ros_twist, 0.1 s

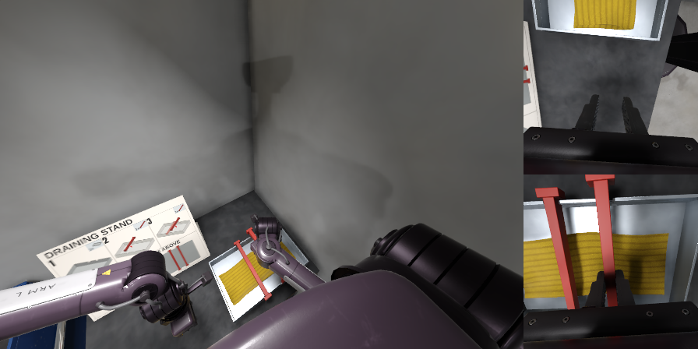R 351 -191 926, 1 0 -100, 11 -99 0, 14. L 297 106 982, 0 0 -100, -100 -6 0, 34. Base. Camera 125 -41 1644, 61 -35 -71, -50 -87 0

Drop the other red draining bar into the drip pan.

right_twist: {linear: {x: -0.006, y: -0.002, z: -0.009}, angular: {x: 0.00, y: 0.00, z: 0.00}}
right_gripper: {position: 0.000}
left_twist: {linear: {x: 0.000, y: 0.000, z: 0.000}, angular: {x: 0.00, y: 0.00, z: 0.00}}
left_gripper: {position: 0.034}
cmd_vel: {linear: {x: 0.000, y: 0.000}, angular: {z: 0.00}}
